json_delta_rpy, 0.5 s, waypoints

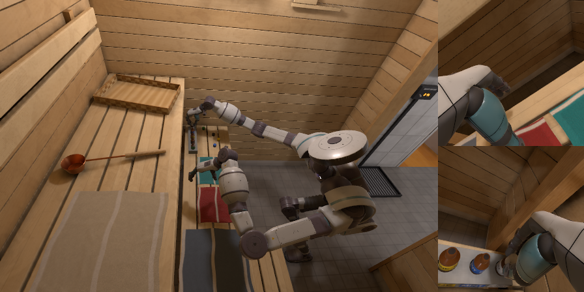R 906 -713 91, 2 -1 -100, 96 -29 2, 14, tips 21 40 153, 29 74 154, 5 75 154. L 813 -104 168, 0 0 -100, -100 0 0, 119, tips 22 14 152, 30 -130 154, 6 -130 154. Base. Camera 867 707 1230, -10 -71 -69, -99 4 11

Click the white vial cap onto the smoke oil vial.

{"right": {"position": {"x": 0.0, "y": 0.0, "z": -14.0}, "rotation": {"roll": 0.1, "pitch": 0.4, "yaw": 0.0}, "grip": 0.00, "thumb": {"thumb_x": 3.0, "thumb_y": 26.9, "thumb_z": -10.0}, "index": {"index_x": -0.1, "index_y": -14.9, "index_z": -5.3}, "middle": {"middle_x": 0.5, "middle_y": -9.6, "middle_z": -3.6}}, "left": {"position": {"x": 0.8, "y": -0.7, "z": -1.0}, "rotation": {"roll": 0.1, "pitch": 0.1, "yaw": 0.0}}, "base": {"forward": 0.0, "left": 0.1, "turn_left": 0.0}}
